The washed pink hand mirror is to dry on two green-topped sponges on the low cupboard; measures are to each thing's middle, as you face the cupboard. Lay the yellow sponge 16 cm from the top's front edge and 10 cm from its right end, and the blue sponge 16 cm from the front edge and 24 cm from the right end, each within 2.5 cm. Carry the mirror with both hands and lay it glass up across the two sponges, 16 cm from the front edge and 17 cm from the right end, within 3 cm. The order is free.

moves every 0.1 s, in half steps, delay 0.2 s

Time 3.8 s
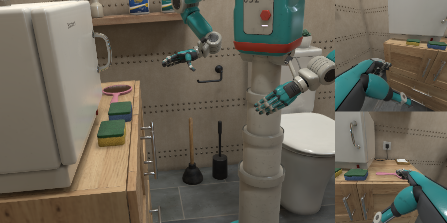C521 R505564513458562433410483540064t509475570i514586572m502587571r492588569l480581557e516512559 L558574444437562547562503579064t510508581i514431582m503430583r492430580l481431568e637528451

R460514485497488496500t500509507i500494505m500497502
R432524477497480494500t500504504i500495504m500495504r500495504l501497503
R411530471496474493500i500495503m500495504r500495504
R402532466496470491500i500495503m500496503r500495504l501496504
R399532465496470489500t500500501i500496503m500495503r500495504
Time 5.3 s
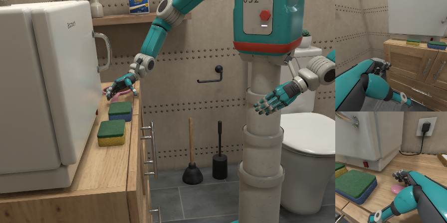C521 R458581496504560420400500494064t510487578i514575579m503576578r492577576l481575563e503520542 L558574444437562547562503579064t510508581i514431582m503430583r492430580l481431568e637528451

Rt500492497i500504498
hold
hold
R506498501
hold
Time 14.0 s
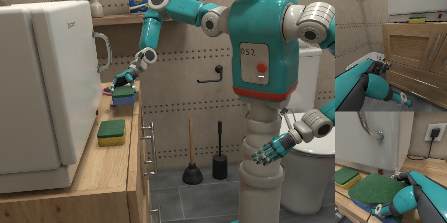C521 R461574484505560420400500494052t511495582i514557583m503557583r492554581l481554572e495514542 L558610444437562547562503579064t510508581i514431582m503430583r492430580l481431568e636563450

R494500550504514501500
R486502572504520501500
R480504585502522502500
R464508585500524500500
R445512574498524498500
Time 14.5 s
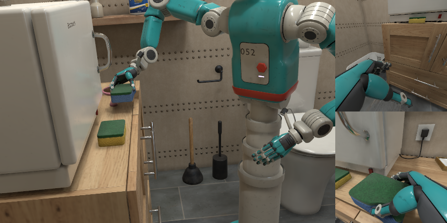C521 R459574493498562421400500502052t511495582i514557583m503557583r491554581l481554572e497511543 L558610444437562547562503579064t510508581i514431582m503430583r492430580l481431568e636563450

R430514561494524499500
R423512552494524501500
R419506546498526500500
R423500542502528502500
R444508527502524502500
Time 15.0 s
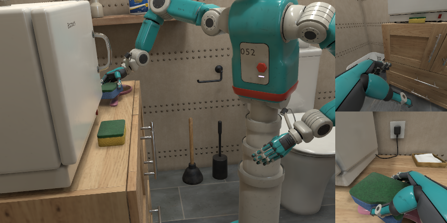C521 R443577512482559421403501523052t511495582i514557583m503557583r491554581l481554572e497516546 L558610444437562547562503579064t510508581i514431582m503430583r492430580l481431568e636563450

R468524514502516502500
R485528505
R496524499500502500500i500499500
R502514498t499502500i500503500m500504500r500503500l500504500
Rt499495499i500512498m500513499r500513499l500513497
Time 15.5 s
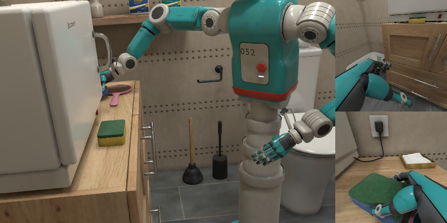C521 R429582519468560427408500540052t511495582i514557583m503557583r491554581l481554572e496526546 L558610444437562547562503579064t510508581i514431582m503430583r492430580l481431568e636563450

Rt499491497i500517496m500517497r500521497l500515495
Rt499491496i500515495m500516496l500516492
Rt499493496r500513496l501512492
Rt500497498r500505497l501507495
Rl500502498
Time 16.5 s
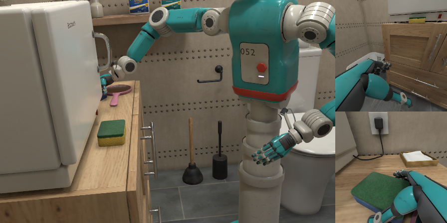C521 R429584518468560426408500540064t510485577i514577578m502577579r491577576l482575563e495529546 L558610444437562547562503579064t510508581i514431582m503430583r492430580l481431568e636563450

R507452507500484502500
R509458504500472502500
R509468504500466500500
R511478502500466498500
R510484500500472498500
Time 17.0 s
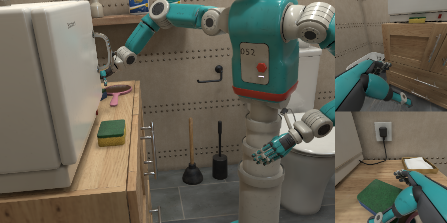C521 R430575519476560424405499530064t510484576i514579577m502579578r491579575l481577561e496521546 L558610444437562547562503579064t510508581i514431582m503430583r492430580l481431568e636563450

R508488500500478500500
R506492501500486500500
R506494501500492500500
hold
hold
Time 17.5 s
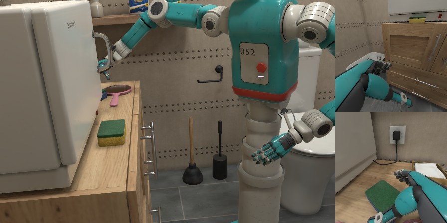C521 R432571520494560420400500507064t510483576i514579577m502579578r491579575l482577561e495521544 L558610444437562547562503579064t510508581i514431582m503430583r492430580l481431568e636563450

hold
R502498500
R498502492499502504500
R492506481500504510500
R484510471501508514500
R478510461501512516500
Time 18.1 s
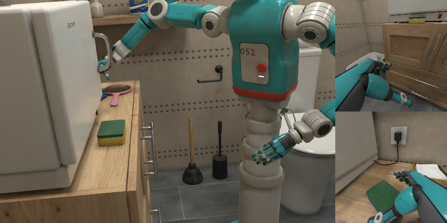C521 R432572518494560420400498507064t510483576i514579577m502579578r491579575l482577561e495522544 L558610444437562547562503579064t510508581i514431582m503430583r492430580l481431568e636563450

R477512454503516516500
R478510449504518511500
R482508449507518505500
R490504451507514496500e505558495
R502500457508508490500e509564496
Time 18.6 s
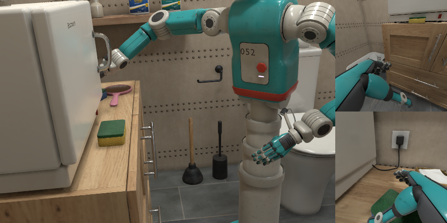C521 R425575509478560423402486517064t510483576i514579577m502579578r491579575l482577561e495531545 L558610444437562547562503579064t510508581i514431582m503430583r492430580l481431568e636563450

R513496465507498484500e515564495
R524488469504488481500e516562489 L502498502
R536484477500478482500e518558488
R542478488497470486500e518552486
R546478497494464491500e517548484
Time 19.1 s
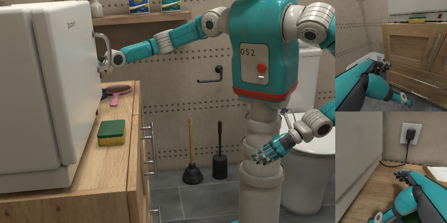C521 R427575497486567427402498517064t510483576i514579577m502579578r491579575l482577561e497547543 L558610444437562547562503579064t510508581i514431582m503430583r492430580l481431568e636563450

R545478503491464496500e517542484
R542480508492468502500e515534485
R537484511493472505500e514526487
R529490511493480505500e511518492
R518494507496488503500e505510495
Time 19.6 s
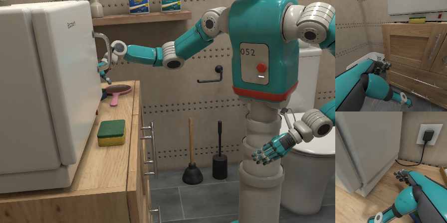C521 R438570497511563423401502488064t510483576i514579577m502579578r491579575l482577561e502559539 L558610444437562547562503579064t510508581i514431582m503430583r492430580l481431568e636563450

R509496502
hold
hold
hold
R529506492488508500500t500500501i500499501m500499501r500499501
R558512483478514500500t500502501i500498501m500498501r500498501l500498501
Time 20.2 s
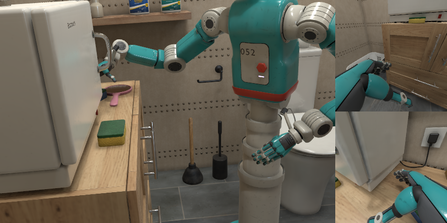C521 R441569498516561422402500480064t510483576i514579577m502579578r491579575l482577561e504561538 L558610444437562547562503579064t510508581i514431582m503430583r492430580l481431568e636563450

R582514472474520501500t500505502
R592514461478522502500t500501500i500498501m500498501r500498501l500498502
R589504446498516502500t500502501m500499500
R578494432520510500500t500505502i500497501m500498500r500498502l500499501e537524479
R558494421535506499500t500501501i500499501m500499501e499518464
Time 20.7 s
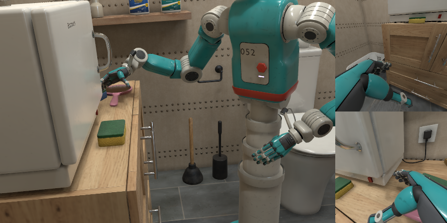C521 R453572493506549413400497492064t510486578i514577578m502577579r491578576l482575562e521573538 L558610444437562547562503579064t510508581i514431582m503430583r492430580l481431568e636563450

R536500415535504499500t500502501i500499501m500499501
R506520417516506499500t500497499
R481538422496508499500t500501500
R471544436485508499500t500499499
R472538452485506499500
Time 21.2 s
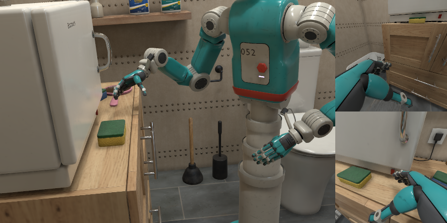C521 R467574471499565424400499500064t510488579i514575579m502575580r491575578l482574564e522578527 L558610444437562547562503579064t510508581i514431582m503430583r492430580l481431568e636563450

R482524473489502498500
R491512487494502499500t500499500
hold
R498500500
hold
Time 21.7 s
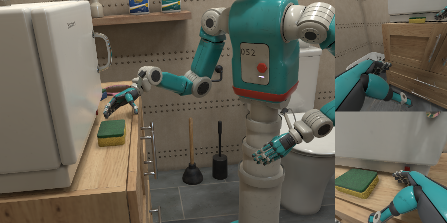C521 R461582459496557418400500504064t510487578i514575579m502575580r491575578l482574564e522580518 L558610444437562547562503579064t510508581i514431582m503430583r492430580l481431568e636563450

R500498502
hold
hold
hold
R501498504
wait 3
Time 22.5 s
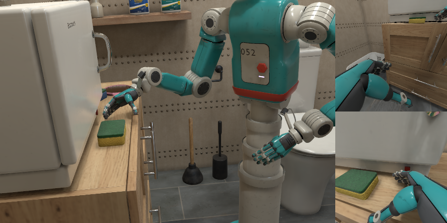C521 R461582459496557418400500505064t510487578i514575579m502575580r491575578l482574564e522580517 L558610444437562547562503579064t510508581i514431582m503430583r492430580l481431568e636563450

R498502490t500498499i500502499m500502499r500502498l500501499
R496504478t500497498i500505497m500505497r500505497l500504497
R493506467500498500500t498495498
R492506459
R494504448t500498499
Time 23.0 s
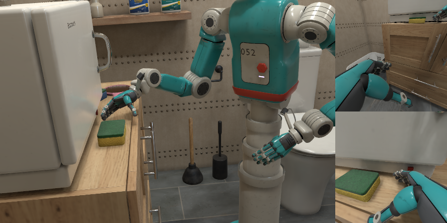C521 R460583457496557418400500505064t510486578i514576578m502577579r491577576l482575563e521580515 L558610444437562547562503579064t510508581i514431582m503430583r492430580l481431568e636563450

R497502442t500500499e485492456
R500500447e482488469
R500500459t501500500e482488481
R501500475e486492491
R500500490e489496496
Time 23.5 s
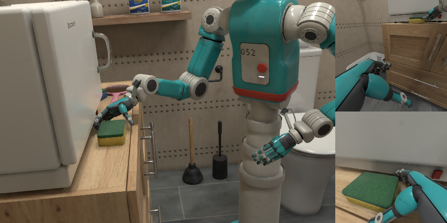C521 R458584443497557418400500504064t509483576i514580576m502580577r491580575l481578560e517578506 L558610444437562547562503579064t510508581i514431582m503430583r492430580l481431568e636563450

R500498498e494498499
Re498498498
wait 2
Rt500502501i500493504m500494504r500493504l500495504
Rt500512506i500487507m500488506r500487505l500490508
Ri500487506m500487505r500487505l500490507
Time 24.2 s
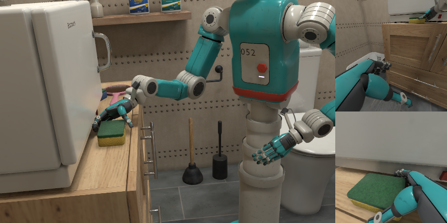C521 R458584440497557418400500504064t510482576i514580576m502580577r491580575l481578560e515577505 L558610444437562547562503579064t510508581i514431582m503430583r492430580l481431568e636563450

Ri500487503m500487503r500488502l500490506
Rt500506502i500496501m500496501l500497502
Ri500495500m500495500
hold
Rl500497501
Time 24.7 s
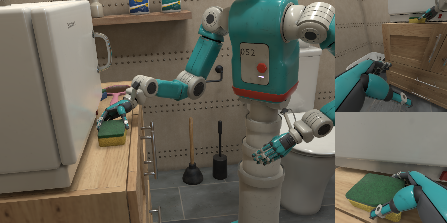C521 R458584440497557418400500504063t510493581i514565583m502565583r491564580l481566569e515577505 L558610444437562547562503579064t510508581i514431582m503430583r492430580l481431568e636563450

Rt500506500
hold
Rl500501500
Rt499507501i500495500m500497500r500492500l501493502
Rt499512501i500491500m500494500r500491500l501492502
Rt500514501i500490500m500494500l501492502
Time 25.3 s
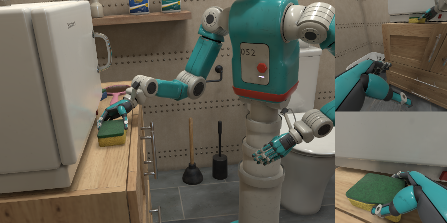C521 R458584440497557418400500504057t511496582i514563582m502563582r491564580l481564570e515577505 L558610444437562547562503579064t510508581i514431582m503430583r492430580l481431568e636563450

R502498502t500511501i500493500r501494500l500495501
R509490506t499508501m500497500r501494500l500495501
R519480515t499506500i500497500
R529468531t499505500i500498500r500495500
R536462546t499504500
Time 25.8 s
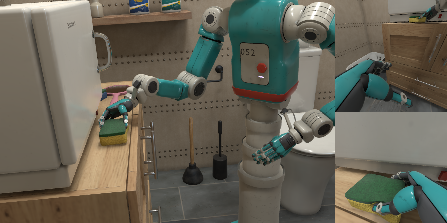C521 R459583441497557418400500504048t511499582i514556582m502558582r492556580l482556572e515577505 L558610444437562547562503579064t510508581i514431582m503430583r492430580l481431568e636563450

R532464549
R527472542l500498500
R516482528t499504500i500499500
R509490515
R504496507
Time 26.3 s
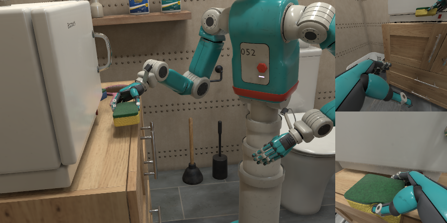C521 R467575451497557418400500504049t511498582i514556582m502558582r491554580l482554572e519579513 L558610444437562547562503579064t510508581i514431582m503430583r492430580l481431568e636563450

hold
hold
hold
R498502529500506500500
R492504561502512500500
R487506588504516501500
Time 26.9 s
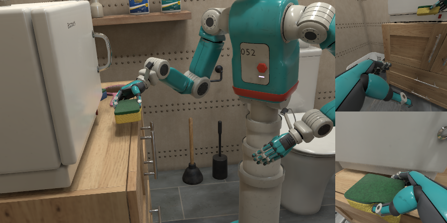C521 R468574452497557418400500504049t511499582i514557582m502558582r491554580l482554572e520579515 L558610444437562547562503579064t510508581i514431582m503430583r492430580l481431568e636563450

R486508603504518501500t499503500
R487506609504520499500
R487502609504522499500
R487498609502520502500e531482563
R489494610498520502500e534478561
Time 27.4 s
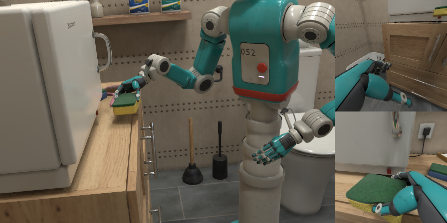C521 R465576471487559420401500516049t511498582i514557582m502558582r491554580l482554572e526579529 L558610444437562547562503579064t510508581i514431582m503430583r492430580l481431568e636563450

R493488609497520505500
R497482609495518505500
R495476607491516506500
R490474606491516508500
R477480602493516505500
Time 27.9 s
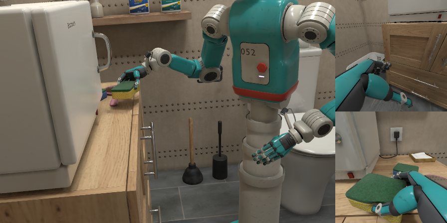C521 R462574503470558424407498536049t512498582i514557582m502558582r491554580l482554572e536573543 L558610444437562547562503579064t510508581i514431582m503430583r492430580l481431568e636563450

R462488599494516503500
R444500588496516501500
R430508579498514498500
R420516569502512498500
R414522562503510495500
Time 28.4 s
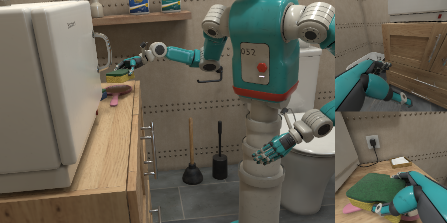C521 R454570530457552426413497549049t512498582i514557582m502558582r491554580l482554572e536566552 L558610444437562547562503579064t510508581i514431582m503430583r492430580l481431568e636563450

R412526558505510493500
R417528553505508493500
R438534537503506495500
R463540519504506497500
R483536509
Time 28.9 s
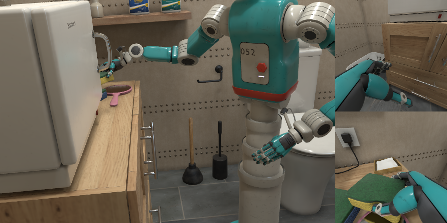C521 R431576546453555431417500556049t512498582i514557582m502558582r491554580l482554572e515558551 L558610444437562547562503579064t510508581i514431582m503430583r492430580l481431568e636563450

R496528501m501500500
R502516498t498499500i500504500m500504500r500503500l500505499
Rt498492498i500513498m500513498r500514499l500512497
Rt498488496i500518496m500517496r501516498l499518493
Rt499489496i500515496r501519495
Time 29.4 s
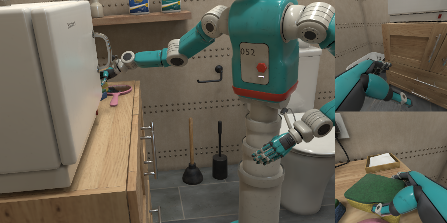C521 R425584549452557433419500558051t511498582i514558582m503559583r491555580l482554572e507558546 L558610444437562547562503579064t510508581i514431582m503430583r492430580l481431568e636563450

Rt500493497m500508498r500512496l500509495
Rt500497499l500506496
hold
hold
Rt500501500
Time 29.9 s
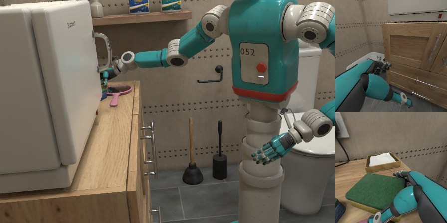C521 R425584549452557433419500558064t510485577i514577578m502577579r492577576l481574564e507558546 L558610444437562547562503579064t510508581i514431582m503430583r492430580l481431568e636563450

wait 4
R504496499
hold
R504498499
hold
hold
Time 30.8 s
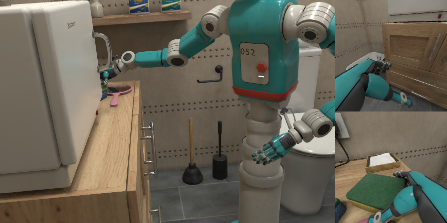C521 R426584549452557433419500558064t510486578i514577578m502577579r492578576l481576563e508558546 L558610444437562547562503579064t510508581i514431582m503430583r492430580l481431568e636563450

R507474505t500498499i500501499m500501499
R511452506502496500500i500500499
R521448492510488498500t500499500
R530460474518480497500t500501501i500499501r500499501l500499501
R533478463524474495500t500505502i500496502m500498501
R532492457526472495500t500501501i500498502m500497502r500498501l500498501
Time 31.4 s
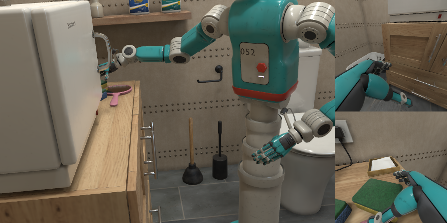C521 R428577548455559433416499555064t510484577i514577578m502578578r492578576l481576563e511556550 L558610444437562547562503579064t510508581i514431582m503430583r492430580l481431568e636563450

R532498455525472493500t500503501m500499500r500498501e514486518
R532500455525472493500t500508502i500497501m500498500r500498501l500498501
R532500455526470495500t500501500i500498501m500499500
R532498455526470495500t500504501i500495502m500498501r500498501l500499501
R532500455525472493500t500496499i500499500m500502500
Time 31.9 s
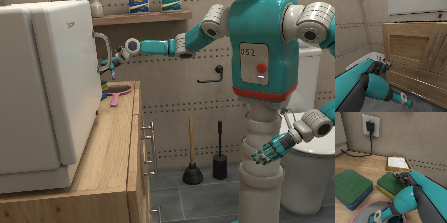C521 R436575537475576440405495532064t510489579i514574580m502576579r492576577l482573564e515553555 L558610444437562547562503579064t510508581i514431582m503430583r492430580l481431568e636563450

R532500455525472493500t500504501i500497501m500499501
R532500455526472495500t500498499i500502499m500500501
R532500455526472495500t500503501i500499500m500499500
R527500462521476494500t500497500i500502499m500499501
R521498471517482495500t500498500
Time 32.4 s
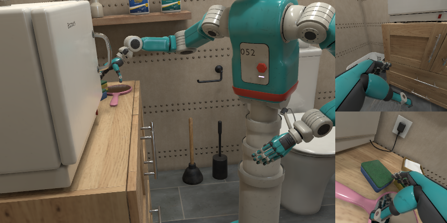C521 R444576526494589455400496505064t510492580i514571581m502575580r492574578l482572565e515550557 L558610444437562547562503579064t510508581i514431582m503430583r492430580l481431568e636563450

R515498483510488498500
R508498490504494499500
R506498497502498500500i500501500
hold
R502498500
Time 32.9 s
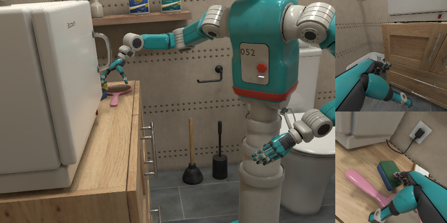C521 R449576519503594467400500490064t510489580i514572580m502574581r492574578l482572565e513547557 L558610444437562547562503579064t510508581i514431582m503430583r492430580l481431568e636563450

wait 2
L502502500
Re498502502 L502508500e498508500
Re498510500 L502516500e500516502
R502496502e498516500 L502520502e500522500
Re498520500 L502524502e500526500
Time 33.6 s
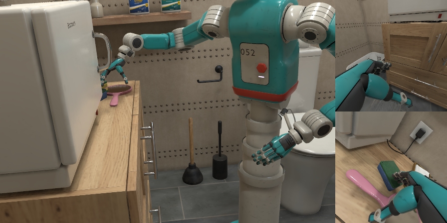C521 R449576519503595468401500490064t510489580i514573580m502574581r492574578l482572565e513547557 L558611444437562547562503579064t510508581i514431582m503430583r492430580l481431568e636564450

Re496524499 L502530500e500530500
Re493528497 L502534500e500534498
Re493532497 L502538500e500538498
Re491532496 L502540500e500540500
Re491532496 L502542500e498540500
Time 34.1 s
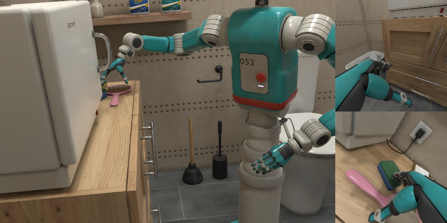C521 R449576519503595468401500490064t510489580i514573580m502574581r492574578l482572565e512553557 L558618444437562547562503579064t510508581i514431582m503430583r492430580l481431568e636571450

Re491530496 L502542502e498540498
Re489530494 L502542502e497540496
Re489532494 L502542500e497540496
Re486530493 L502540500e500540498
Re486530493 L502536500e500540500
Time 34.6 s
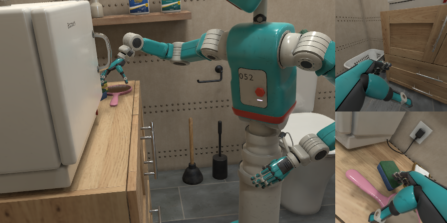C521 R449576519503595468401500490064t510489580i514573580m502574581r492574578l482572565e510562556 L558630444437562547562503579064t510508581i514431582m503430583r492430580l481431568e635582450

R504498499e486528493 L502532500e500534500
Re489522494 L502528500e500528498
R502500500e491516496 L502524500e498524498
Re493512495 L502518500e498518498
L502512502e498512500
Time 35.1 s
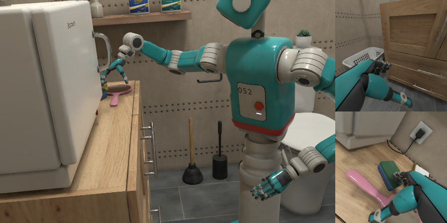C521 R449576519503595468401500490064t510489580i514573580m502574581r492574578l482572565e507569554 L558639444437562547562503579064t510508581i514431582m503430583r492430580l481431568e635591449

hold
L502502500
hold
hold
hold
